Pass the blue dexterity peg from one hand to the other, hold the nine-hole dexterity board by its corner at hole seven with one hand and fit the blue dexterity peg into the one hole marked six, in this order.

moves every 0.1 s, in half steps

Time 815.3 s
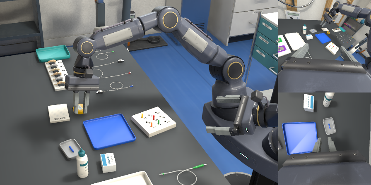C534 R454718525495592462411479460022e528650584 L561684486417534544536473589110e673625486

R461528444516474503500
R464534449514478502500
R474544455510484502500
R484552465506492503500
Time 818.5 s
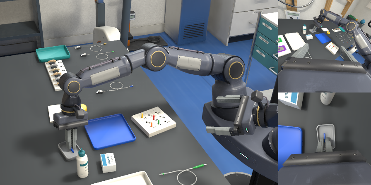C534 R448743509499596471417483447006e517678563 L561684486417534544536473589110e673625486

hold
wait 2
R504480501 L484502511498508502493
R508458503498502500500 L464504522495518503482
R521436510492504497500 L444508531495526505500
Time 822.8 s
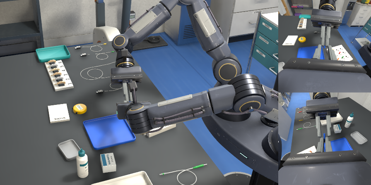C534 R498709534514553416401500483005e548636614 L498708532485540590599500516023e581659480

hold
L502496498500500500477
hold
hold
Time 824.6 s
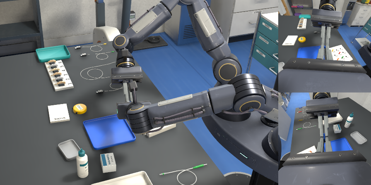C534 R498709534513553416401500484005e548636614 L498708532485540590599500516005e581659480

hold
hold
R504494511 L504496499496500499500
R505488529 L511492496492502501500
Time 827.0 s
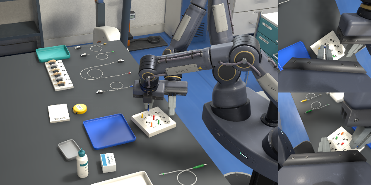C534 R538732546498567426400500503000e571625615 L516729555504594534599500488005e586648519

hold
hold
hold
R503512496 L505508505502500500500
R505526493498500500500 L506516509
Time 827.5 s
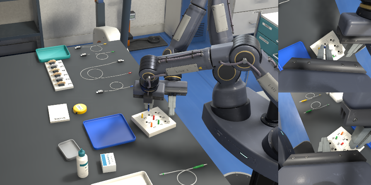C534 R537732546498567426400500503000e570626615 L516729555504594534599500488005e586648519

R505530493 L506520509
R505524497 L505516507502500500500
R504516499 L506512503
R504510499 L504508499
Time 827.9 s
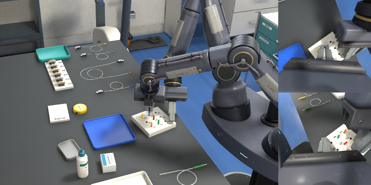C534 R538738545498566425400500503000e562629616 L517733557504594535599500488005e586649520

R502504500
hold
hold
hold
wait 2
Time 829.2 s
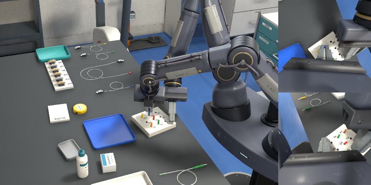C534 R538738545498566425400500503000e562629616 L517734556504594535599500488005e585649520

L500504500
L502506500
L502508500
L502510498
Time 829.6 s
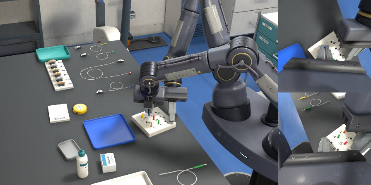C534 R538738545498566425400500503000e562629616 L516735557504593535599500488005e585650520

L502508498
hold
hold
L502498498
L502492498
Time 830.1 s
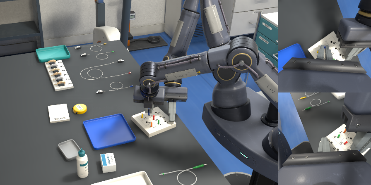C534 R538738545498566425400500503000e562629616 L516735557504593535599500489005e585650520

L504490499
hold
L504500499
L502506498
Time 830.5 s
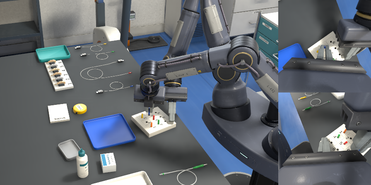C534 R538738545498566425400500503000e562629616 L517734556504594535599500488005e585649520

L502510498
L502510500
hold
L502500500500500500500
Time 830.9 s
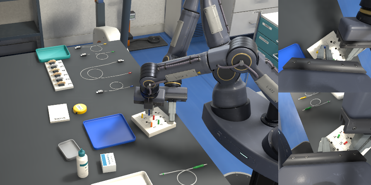C534 R538738545498566425400500503000e562629616 L517736556504594535599500488005e585650520

L502498498
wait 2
L502504500
L502508500
L502510500
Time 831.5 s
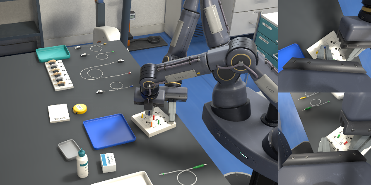C534 R538738545498566425400500503000e562629616 L517737556504594535599500488005e584650520

L502508498
L502506498
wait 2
L502502500500500500512
hold
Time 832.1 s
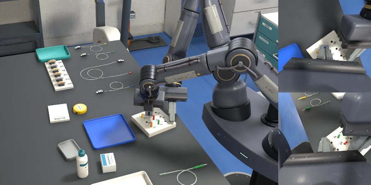C534 R538738545498566425400500503000e562629616 L517738556504593535599500488005e584651520

hold
hold
hold
hold
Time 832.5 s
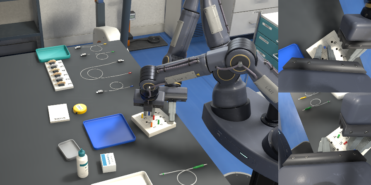C534 R538738545498566425400500503000e562629616 L517739557504593535599500488017e584651520

L502484498
L503460496
R502494500 L499434486500500500515
R502472500 L491414470
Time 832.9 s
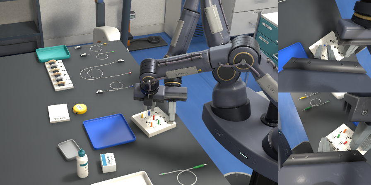C534 R538737545498566425400500503000e562629616 L516729555504593535599500488017e586648519

R505444505500500500525 L489412459500500500525
R514420515 L491422460
R518420522500500500540 L493446470500500500521
R517428521502500500540 L495466483
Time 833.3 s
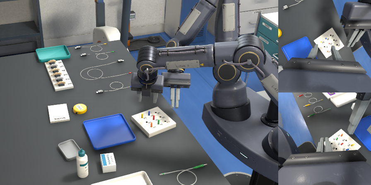C534 R540722549498566425400500503012e584622613 L514715547504593535599500489045e588645515

R514450515500500500540 L499484494
R509470508e540494483
R505484505 L502498498
hold
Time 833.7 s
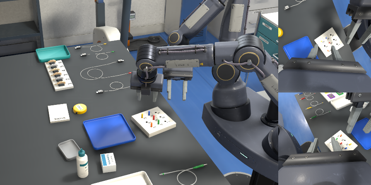C534 R541716550498566425400500503044e595621610 L513714547504593535599500488045e587645514

hold
hold
hold
hold
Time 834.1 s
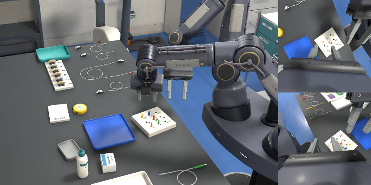C534 R541716550498566425400500503044e595621610 L514714547504593535599500488045e588645514

hold
hold
hold
hold
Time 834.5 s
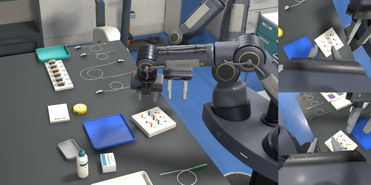C534 R541716550498566425400500503044e595621610 L514714547504593535599500488045e588645514

done
